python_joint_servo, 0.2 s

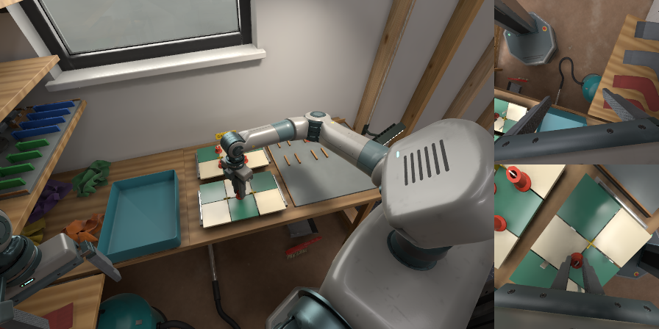R joints 80 21 -80 100 -98 97 165, 583 -39 69, 0 0 -100, -100 -5 0, 26. L joints -5 120 16 113 121 -88 27, 435 479 315, 0 0 -100, 0 100 0, 128. Torso joints 611. Base. Camera 88 289 817, 56 -43 -70, -65 -75 -6
right.servo_j([1.394, 0.361, -1.401, 1.739, -1.716, 1.700, 2.879])
right.gripper.move(0.026)
left.servo_j([-0.079, 2.089, 0.275, 1.966, 2.113, -1.528, 0.474])
left.gripper.move(0.128)
torso.move(0.611)
base.move(0.000, 0.000, 0.000)

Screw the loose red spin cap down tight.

right.servo_j([1.395, 0.360, -1.400, 1.737, -1.716, 1.702, 2.887])
right.gripper.move(0.036)
